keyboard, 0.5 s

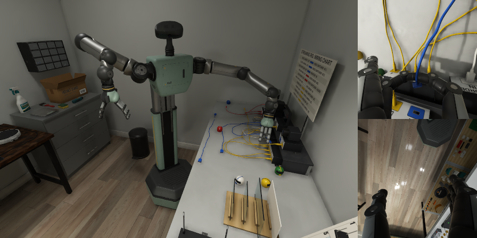R -367 417 851, 0 100 1, 100 0 8, 126, tips 0 -75 145, 23 74 147, 0 74 147, -23 74 147. L 569 675 978, -15 94 -29, 42 33 85, 0, tips 0 7 128, 23 -86 142, 0 -3 130, -23 -84 143. Base. Camera 764, -1 46 89, 100 2 0

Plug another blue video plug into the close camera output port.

L> a15 r14 w4
